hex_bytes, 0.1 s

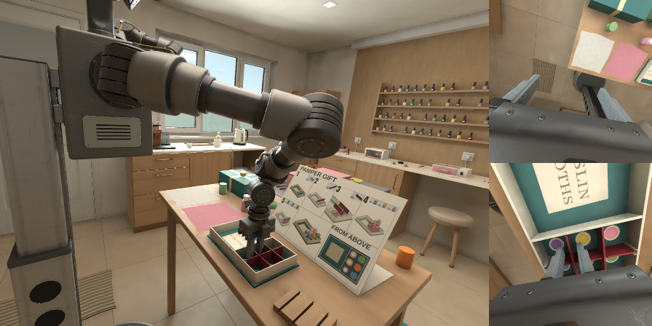R 66 431 614, 0 100 0, 82 0 57, 24. L -364 -2 1230, 0 100 0, 61 0 -80, 110. Base. Camera 466, 2 22 97, 100 -8 0

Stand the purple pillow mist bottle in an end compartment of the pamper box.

7FF7FF793800800800C7A800800800800800800000800800800
